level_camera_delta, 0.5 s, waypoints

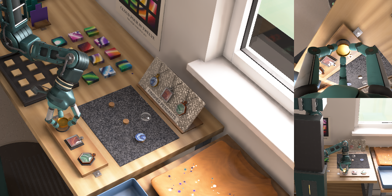R -202 1255 1169, 0 100 1, 68 0 73, 37, tips 0 -25 152, 24 14 152, -24 14 152. Base. Camera 1300, 5 69 72, 100 -7 0

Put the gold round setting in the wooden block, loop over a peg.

R499507500500500500485t500508497i492495497m509495497 B500500500
